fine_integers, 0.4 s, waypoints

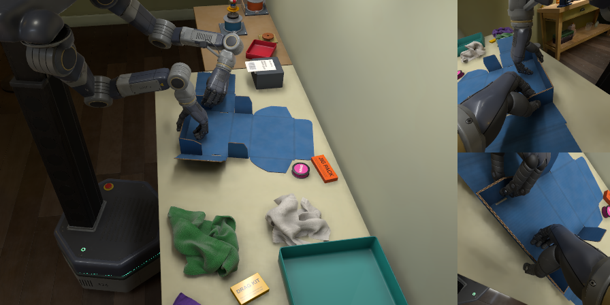R 395 -35 29, -41 -12 -90, 87 25 -43, 48, tips 15 15 125, 21 76 125, 4 79 125, -13 80 121, -28 82 109. L 430 114 45, -44 -10 -89, -6 100 -8, 0, tips 17 -39 124, 17 -51 124, 4 -51 125, -12 -50 122, -27 -48 109. Base. Camera 652 -1177 1034, -7 72 -69, 99 10 0
39473,-3534,2880,-17047,-22642,5108,4760,1502,1470,12456,2115,7587,12528,429,7873,12514,-1253,8007,12138,-2765,8182,10940,42983,11373,4545,502,-26840,1242,0,1666,-3896,12380,1735,-5108,12429,410,-5089,12502,-1238,-5015,12173,-2688,-4793,10873,0,0,0

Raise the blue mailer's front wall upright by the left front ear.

39232,-3561,1991,-16810,-22473,5377,6034,1505,1517,12449,2219,9706,12421,332,8485,12709,-1256,7992,12137,-2750,8225,10949,42911,11319,4185,587,-27043,1191,247,1682,-3584,12419,1651,-5467,12462,391,-5452,12545,-1272,-5391,12195,-2688,-5193,10873,32,34,7
